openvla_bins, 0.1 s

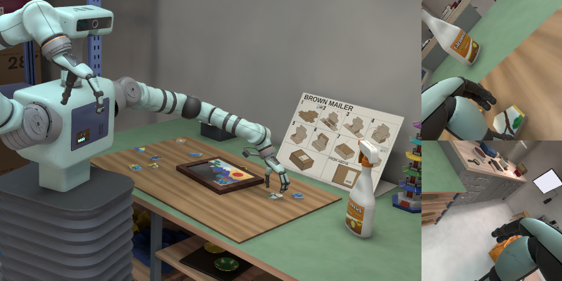R -283 -80 1255, -5 95 32, 90 18 -40, 81, tips 13 -10 103, 18 89 104, 3 90 105. L 236 173 2098, -5 95 32, -78 -23 58, 49, tips 12 -9 105, 18 -70 105, 4 -70 106. Base. Camera 874, 5 -95 -32

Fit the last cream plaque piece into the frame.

128 128 128 128 128 128 255 128 128 128 128 128 128 128 128 128 128 128 128 128 128 128 156 128 128 128 128 128 128 128 128 128 128 128 128
